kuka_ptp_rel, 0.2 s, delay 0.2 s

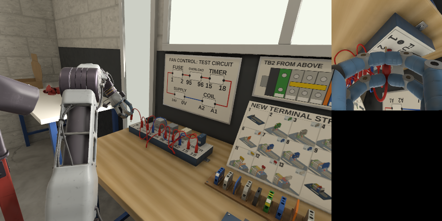R joints -55 33 68 -36 89 19, 783 409 908, 39 -46 -80, 77 63 2, 0, tips 18 -7 130, 18 3 130, -18 9 131, -18 -10 130. Torso joints 128. Base. Camera 247 -312 1246, 72 62 -32, 66 -75 5

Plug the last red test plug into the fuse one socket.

PTP_REL {A1 0.32, A2 0.62, A3 -0.54, A4 -0.32, A5 -0.34, A6 -0.44}
SET_thumb({thumb_x 0.0, thumb_y 1.0, thumb_z -1.0})
SET_index({index_x 0.0, index_y -1.1, index_z -2.0})
SET_middle({middle_x 0.0, middle_y -1.0, middle_z -1.9})
SET_ring({ring_x 0.0, ring_y 1.1, ring_z -0.9})
